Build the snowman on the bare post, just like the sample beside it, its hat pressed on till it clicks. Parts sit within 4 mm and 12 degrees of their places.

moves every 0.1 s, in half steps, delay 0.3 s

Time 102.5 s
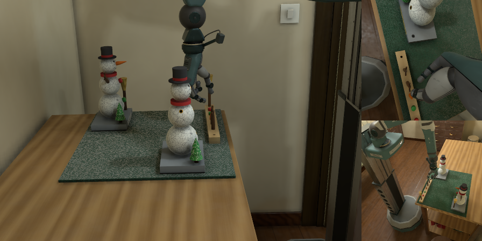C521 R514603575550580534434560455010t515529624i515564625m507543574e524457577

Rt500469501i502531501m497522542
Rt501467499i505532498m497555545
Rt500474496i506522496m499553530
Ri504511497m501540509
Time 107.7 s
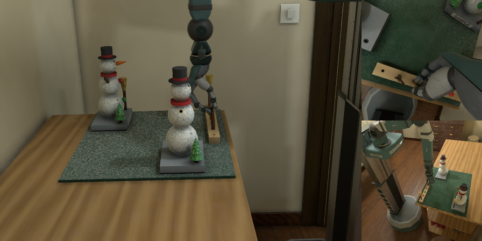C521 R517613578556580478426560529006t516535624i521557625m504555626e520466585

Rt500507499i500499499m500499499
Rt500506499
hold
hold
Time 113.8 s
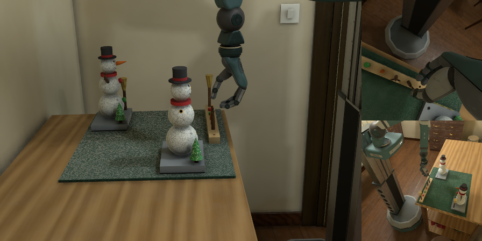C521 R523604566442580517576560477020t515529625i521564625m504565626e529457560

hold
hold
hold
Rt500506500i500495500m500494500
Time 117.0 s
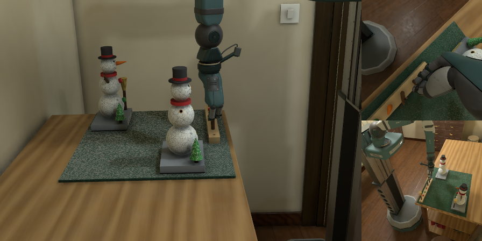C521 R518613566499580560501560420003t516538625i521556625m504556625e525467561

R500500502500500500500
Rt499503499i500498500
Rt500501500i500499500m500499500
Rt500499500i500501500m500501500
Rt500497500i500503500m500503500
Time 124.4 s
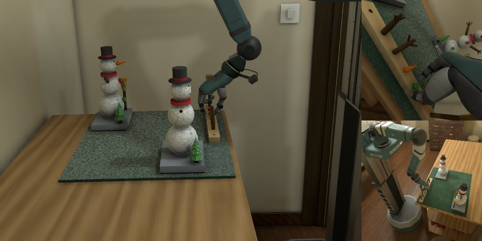C521 R519624600495597525402500480015t515526624i515568626m506544574e518489600

hold
Rt500505500i500493499
Rt500504500i501493499
Rt500503500i501494500
Rt500504500i500501500
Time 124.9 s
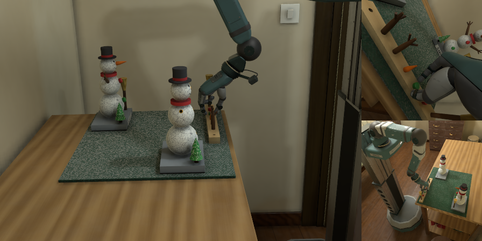C521 R519624600495597525402500480010t515529624i515564626m506544574e518489600

Rt500502499i500497499
Rt501506498i501493497m500500497
hold
Rt500507498m500500497
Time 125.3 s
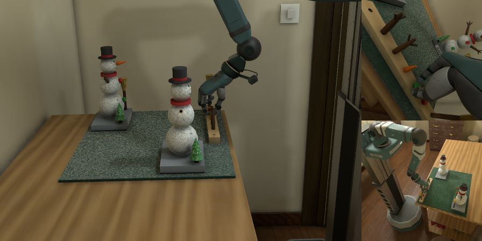C521 R518624600495597525402500480005t515532625i516560626m506544574e518489600

Rm500500497
Rm500500497
Rm500500497
hold
Rm500500497
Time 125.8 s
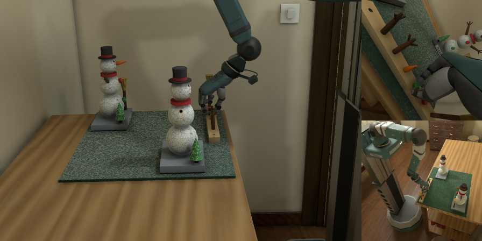C521 R518624600495597525402500481005t515532624i515560625m506544570e518489600

R500498500
R500496500
R500496500t501506498m500500497
R500490500
R500486500
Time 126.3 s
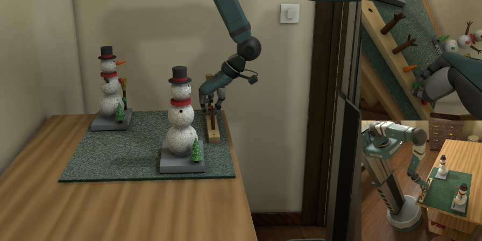C521 R518623600495597525402500481004t515533624i516560625m506544566e518489600

R500484500
R500484498500498500500t500504499i500496499
R501470492504494501500i500499500m500500501
R505454483508484501500i500499500
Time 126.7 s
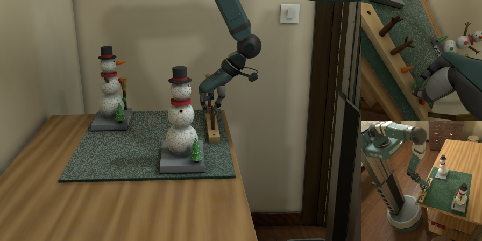C521 R519621600495597525402500481001t516535623i516557624m506544564e518487600

R507440465518466503500t500499502i500500502m500499511
R512436445526450505500t500499502
R514434437529442507500t500501501i500499501
R514436435529440507500t500504501i501495500
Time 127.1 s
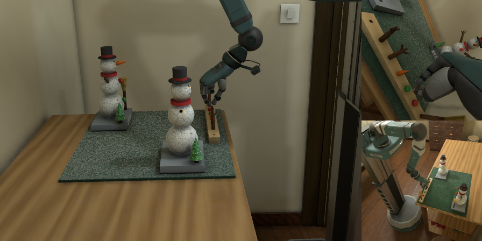C521 R519614598492595529404500473000t515537623i516554624m506544564e518481598

R512450447525452507500t500505500
R507474471513474505500t500505500i500497500
Rt500503499i500497499
Rt500507498i501492498m500500498
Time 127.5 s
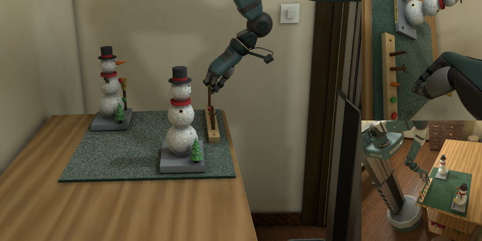C521 R521600586473587541422505438000t515538625i517553626m506543574e519471585

R500500500500500500500t500505498i501495498m500500497
R500490502500502500500t500503499i500499500
R499478506496506499500t500495500i499507501m499500500
R495492517491518496500t500487500i498515500m500500502
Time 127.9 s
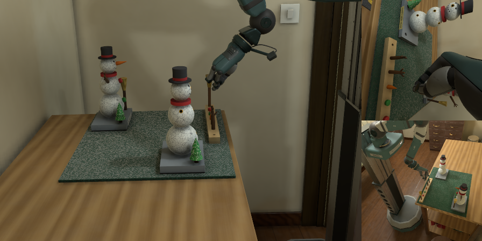C521 R521599584469586542426506433000t515540625i517550625m506543573e520469580

R492526533481534492500t500486500i498518501
R490550543477544492500i499512500
R490556545475546493500m500500501
R490554545476546496500i500500499
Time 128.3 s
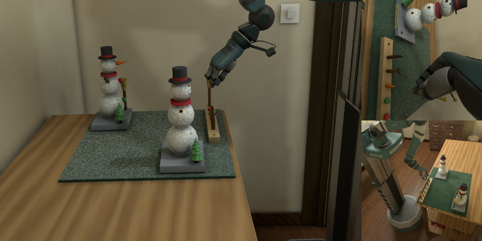C521 R521597586474588540421505439004t515533625i516560626m506543573e521466582

R492554545476546496500
R494540533482534497500
hold
hold
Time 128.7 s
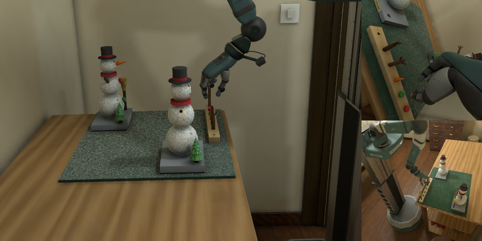C521 R519609595490595530406500467015t515526624i515568626m506543574e519474593

hold
R501528506500502500500
R498556512500504500500
R497560514
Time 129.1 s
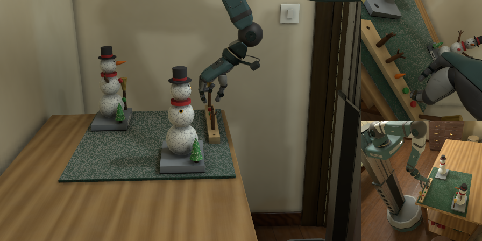C521 R519613597494597525403500478015t515525624i515567625m506543574e518478598

R498542510500502500500
R499522506
hold
R500500502500500500500
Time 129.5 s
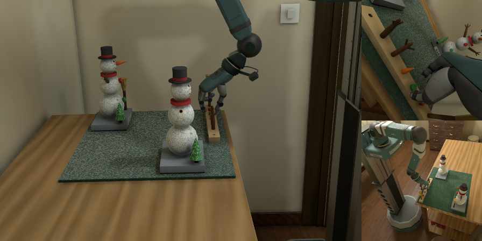C521 R519622600495597525402500480015t515525624i515567625m506543574e518486599

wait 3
Rt500506500i500495500
hold
Ri500495500
Rt500505500i500495500
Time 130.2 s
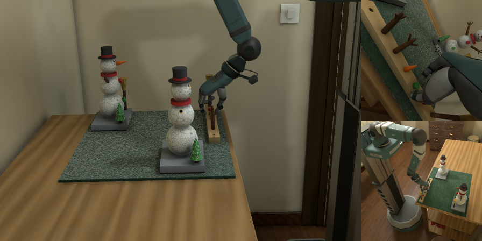C521 R519624600495597526402500480015t515525624i515567625m506543574e518489600

Rt500504500i501495500
Rt500504500i501494500
Rt500502499i500497499
Rt501506498i501493498m500500498
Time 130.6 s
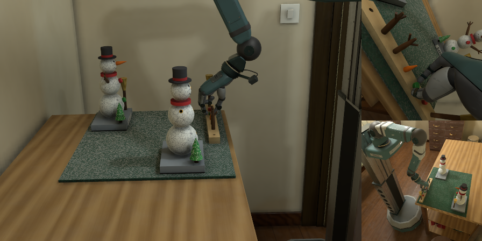C521 R519624600495597526402500480006t515531624i515562626m506543574e518489600

Rt501508497i502491496m500500497
Rm500500497
Ri501491497m500500497
R500500498m500500497
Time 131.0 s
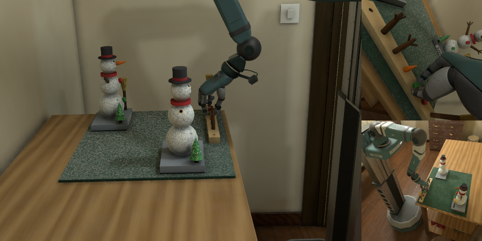C521 R518624600495597526402500480005t515532625i515560626m506543574e518489600

Rm500500497
hold
Rm500500497
hold
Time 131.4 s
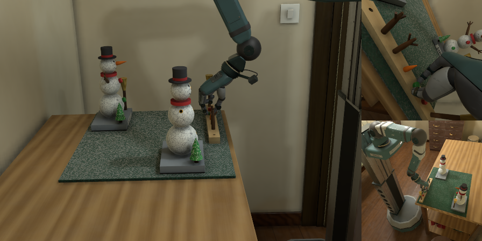C521 R519624600495597526402500480005t515532624i515561626m506544570e518489600

R500498500
Rm500500497
R500496500
R502492498
R502486498m500501498
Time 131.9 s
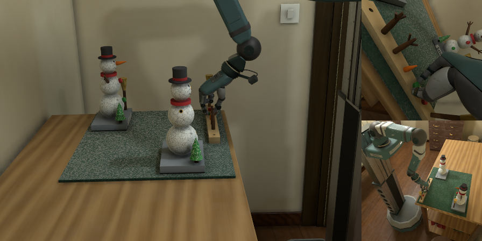C521 R519624600495597526402500480005t515533624i515561626m507544567e518489600

R500486500i501494498
R498488500t500501500m500501500
R500482498502498500500t500501500
R507468495504494503500t499498502i499502502m500499511
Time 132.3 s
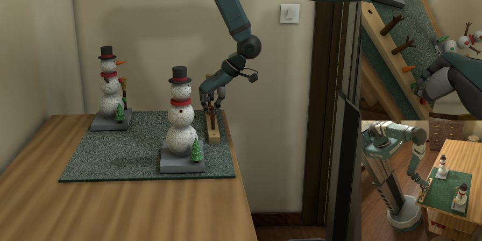C521 R519622600495597525402500480000t516538623i517554624m507544564e518487600

R524456480509482508500t499499502
R545452457520464514500t500500502i500500502
R558458440525450519500t500504500i501496500
R554466439525450521500t500505500
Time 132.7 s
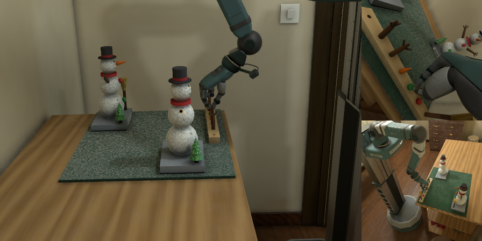C521 R519618600494596526402500478000t516539623i517554624m507544566e518484600

R532482461516470513500t500503499i500496499
R511496486505488505500t501507498i501493498m500500498
Rt500504499i500495499m500500497
Rt500504499m500500497
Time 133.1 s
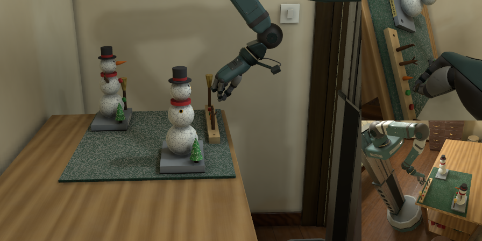C521 R528609590474590536413494451000t515540625i517553626m507544574e517487588

Rm500500497
R500492500t500503499i500497499
R495478505498504498500t500497500i500504500m500500501
R485480514493512495500t500489500i498515501m500500504
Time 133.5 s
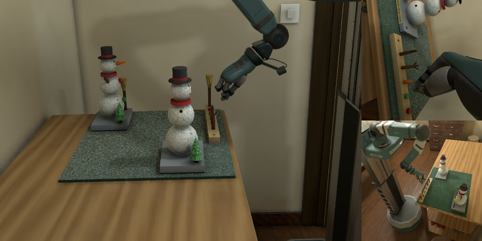C521 R529608588470588537416494447000t515541625i516552626m507544571e517489585

R469504527484526489500t500486500i498518501
R456528539479538484500i499512500
R451538546475542479500m499500501
R458530539481536484500
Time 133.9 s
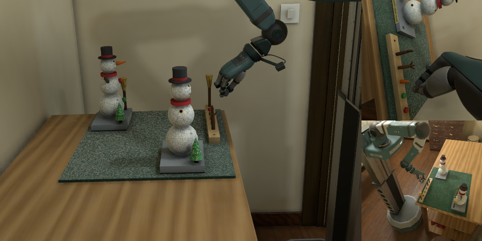C521 R528605589473589536414494450000t515537625i516556626m507544571e517484587

R478514520489520492500
R495504505
hold
hold
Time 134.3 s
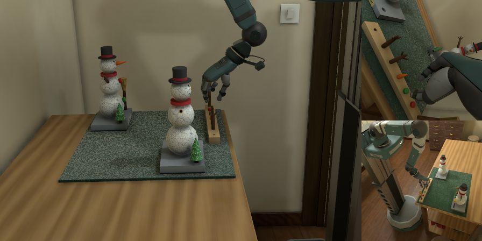C521 R520612597492596526403499475015t515526625i515568626m506544574e518478597

hold
R499528506500502500500
R498556512500504500500
R497560514500504500500
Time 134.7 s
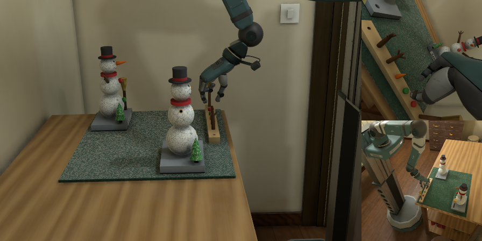C521 R519612597494597525403500477015t515526625i515568626m506544574e518478597

R498542512500504500500
R499522506
hold
hold
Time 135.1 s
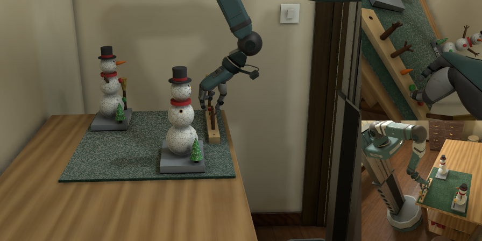C521 R519621599495597525402500479015t515526625i515568626m506544574e518486599

hold
Rt500506500i500493500
hold
Rt500506500i500492500
Rt500505500i501492500
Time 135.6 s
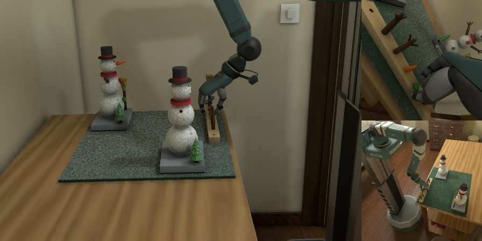C521 R519624600495597525402500480015t515526625i515568626m506544574e518489600

Rt500505500i501493500
Rt500502499i501495498
Rt500506498i501492497m500500499
Rt501508497i502489496m501500497
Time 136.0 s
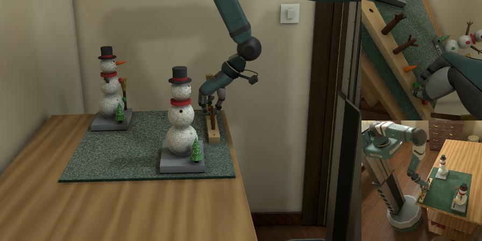C521 R519624600495597525402500480005t515532625i515560627m506544574e518489600

R502500500
Rm500500497
Rm500500497
Rm500500497
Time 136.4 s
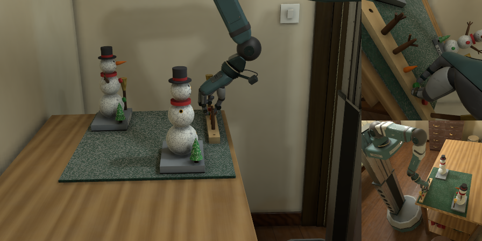C521 R518624600495597525402500480005t515532625i515560626m506544573e518489600

hold
Rm500500497
hold
R502498500
R502496500m500500497
R500492498
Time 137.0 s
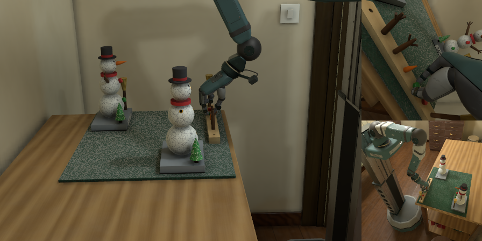C521 R519624600495597525402500480005t515532624i516560627m506544567e518489600

R502486498m500500497
R502484500m500501498
R500486500t500508498i501491497
R500480498502498500500
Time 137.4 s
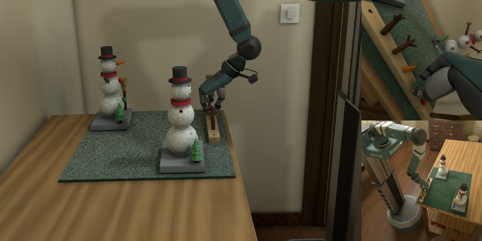C521 R519623600495597525402500480003t516533624i516559626m507544564e518488600

R507468493504494501500t501507498
R522456478509482506500
R545454455520462512500
R558458440527448517500
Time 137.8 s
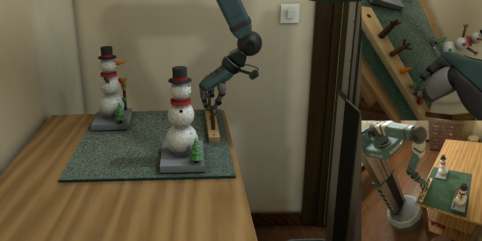C521 R519619600495596526402500479004t515533624i516558626m507545563e518485600

R557464431529444520500
R548474429527442519500
R534484427525442521500
R522492423524442525500
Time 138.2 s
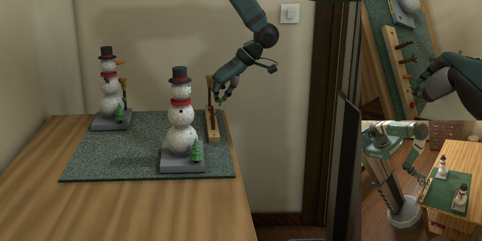C521 R527610591478591535412497454004t515533624i516558626m507545563e517484591

R515498419522442526500
R507500416521444528500
R502502413519446530500
R496504410518446534500
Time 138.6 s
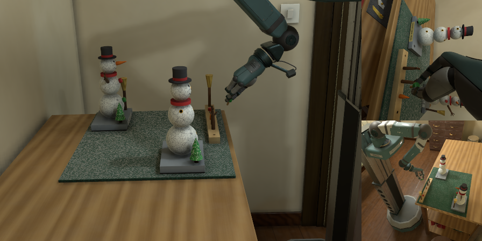C521 R532606576449578536438496422004t515533624i516558626m507545563e519493572

R487506406519448538500
R477506402521452540500
R470508399523454541500
R464512396525458543500
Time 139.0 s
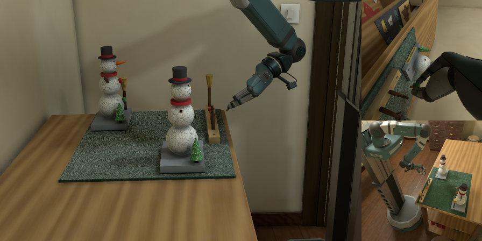C521 R531606558422560521473498404004t515533624i516558626m507545563e527501552

R459514393524462547500
R454514406521472540500
R451518434515486527500
R460516466508496514500
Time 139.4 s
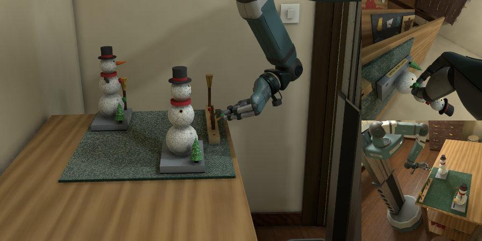C521 R524607537405531501502511401004t515533624i516558626m507545563e536505538

R478508488
hold
R502498498500500500500
hold
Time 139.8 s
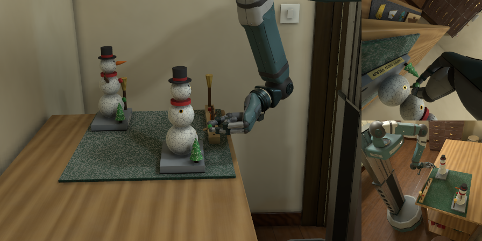C521 R515609525401513494509521403004t515533624i516558626m507545563e540509535

R496502499494502499500
R488506500486506499500
R484508501482506501500
R486508501486504499500t501509498i501493498
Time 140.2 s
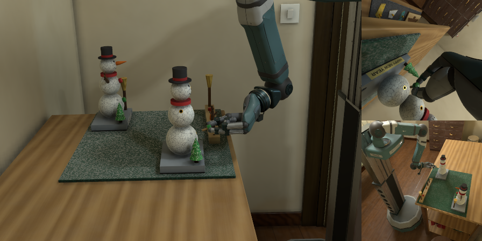C521 R515609524401513494509521403004t515533624i516558626m507545563e540508534

R488506500492504499500
R490504500498502500500
R492502501
hold
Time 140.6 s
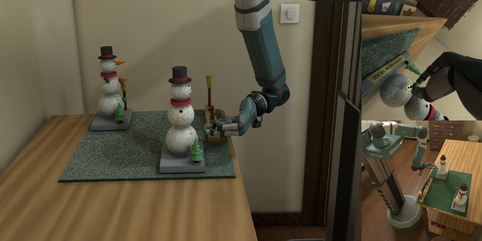C521 R512610524401513496505511401004t515533624i516558626m507545563e540512536

R496502499
hold
hold
R504498501
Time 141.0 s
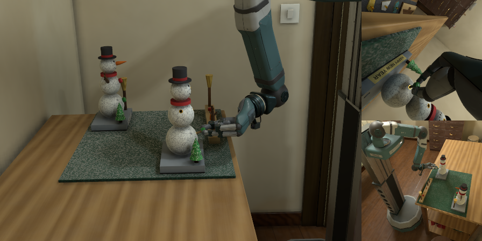C521 R511611524401513497505511401004t515533624i516559626m507545563e539512537

R506496501
R504498501498500500500
R500500500496500501500
R496502501
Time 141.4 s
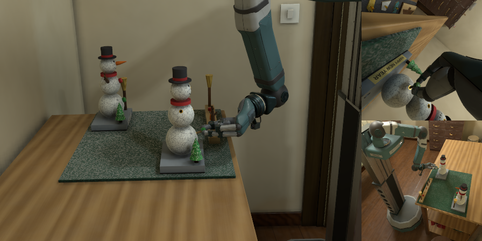C521 R511611524401513497505511401004t515533624i516559626m507545563e539512537

R494504501498502500500
R494502501
hold
hold
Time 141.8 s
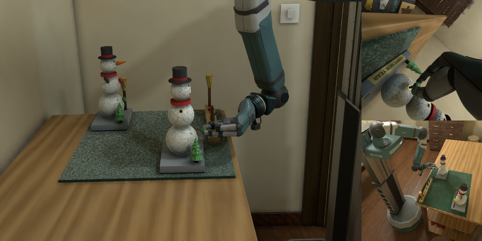C521 R511611524401513497504509400004t515533624i516559626m507545563e539513537

hold
R498502500
R496502499
hold
hold
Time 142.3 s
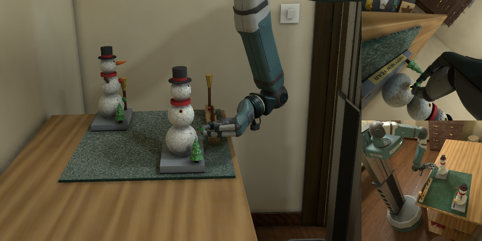C521 R510611525401513497504508400004t515533624i516559626m507545563e539513537

R494502499
R492502499498502500500
R492502501
R492502499498502498500
